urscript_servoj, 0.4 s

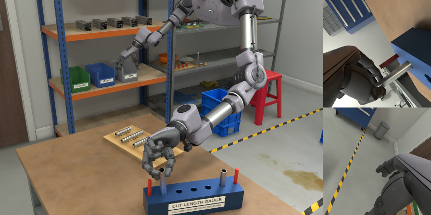R joints -45 59 116 13 -31 47, 322 -453 63, 0 0 -100, 100 0 0, 96, tips 15 -12 123, 26 105 124, 5 106 125, -16 106 122, -40 102 103. L joints 8 34 58 -65 -20 17, 538 676 137, 23 95 -19, -96 26 14, 10, tips 15 -34 125, 22 -59 126, 5 -59 125, -12 -43 56, -28 -40 51. Torso joints 471. Base. Camera 789 1317 631, -33 -85 -41, -94 35 2
servoj([-0.7857, 1.0322, 2.0249, 0.2353, -0.5379, 0.8249]) # right
rq_move(0) # right
set_thumb([0.015, -0.012, 0.123]) # right
set_index([0.026, 0.105, 0.124]) # right
set_middle([0.005, 0.106, 0.125]) # right
set_ring([-0.016, 0.106, 0.122]) # right
set_little([-0.040, 0.102, 0.103]) # right
servoj([0.1378, 0.6012, 1.0122, -1.1298, -0.3495, 0.2898]) # left
rq_move(227) # left
set_thumb([0.015, -0.034, 0.125]) # left
set_index([0.022, -0.059, 0.126]) # left
set_middle([0.005, -0.059, 0.125]) # left
set_ring([-0.012, -0.043, 0.056]) # left
set_little([-0.028, -0.040, 0.051]) # left
set_torso([0.471])
set_base([0.000, 0.000, 0.0000])

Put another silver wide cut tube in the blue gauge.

servoj([-0.7865, 1.0338, 2.0244, 0.2343, -0.5367, 0.8272]) # right
servoj([0.1105, 0.6115, 0.9405, -1.6620, -0.4212, 0.8264]) # left
rq_move(255) # left
set_thumb([0.017, -0.051, 0.119]) # left
set_index([0.021, -0.050, 0.122]) # left
set_middle([0.005, -0.051, 0.122]) # left
set_base([0.000, 0.000, -0.0002])
